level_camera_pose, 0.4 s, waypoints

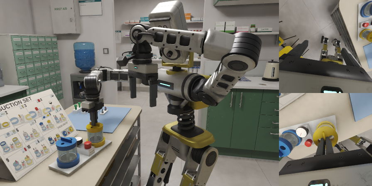R -230 392 927, 0 100 0, 46 0 89, 5. L 8 189 651, 0 100 0, -54 0 84, 110. Base. Camera 520, 0 25 97, 100 1 0
R442598482500600500546500589005 L502547413500600500446500584110 B500500500

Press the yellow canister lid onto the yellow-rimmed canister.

R443598482500600500546500589021
